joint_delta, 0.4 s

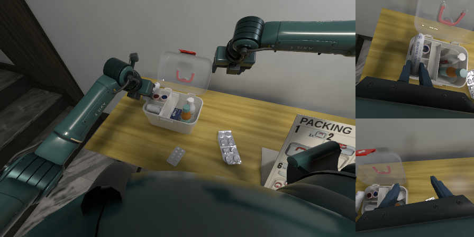R joints 104 67 -110 115 -122 75 81, 508 -355 1018, 51 -26 -82, -45 -89 1, 80. L joints 52 2 -50 75 -147 77 13, 583 -62 925, 43 -33 -84, -61 -79 0, 21. Torso joints 427. Base. Head -19 51. Camera 101 -25 1349, 59 -21 -78, -33 -94 0

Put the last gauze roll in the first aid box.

R500499500500500500501500 L553416410434531540573499 B500500500
